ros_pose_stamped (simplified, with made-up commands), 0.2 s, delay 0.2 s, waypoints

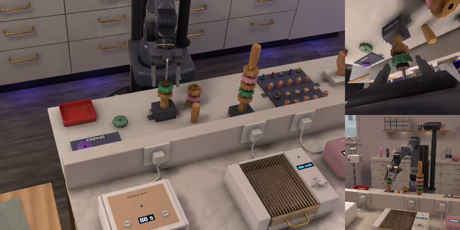R 561 -69 150, 63 -9 -77, 13 99 -1, 72. Camera 1756 -376 1138, -71 20 -68, 21 97 7
pose: {position: {x: 0.5614, y: -0.0693, z: 0.1500}, orientation: {x: 0.060, y: 0.938, z: -0.027, w: 0.340}}
gripper: {position: 0.0716}

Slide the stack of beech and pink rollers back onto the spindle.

pose: {position: {x: 0.5277, y: -0.0597, z: 0.1477}, orientation: {x: 0.063, y: 0.937, z: -0.027, w: 0.342}}
